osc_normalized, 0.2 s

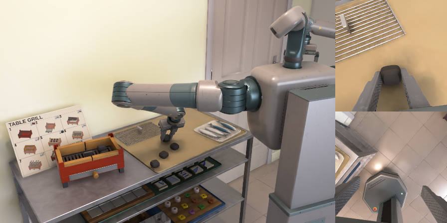R 393 -331 369, 0 0 -100, -64 -77 0, 128. L 593 319 32, 54 4 -84, 7 -100 0, 40. Base. Camera -904 812 873, 87 -29 -40, -32 -95 -1

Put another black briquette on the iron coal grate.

[0.002, 0.000, -0.001, 0.000, 0.000, 0.000, -1.00, 0.002, 0.004, 0.086, 0.000, 0.000, 0.000, 0.53, 0.000, 0.000, 0.000]
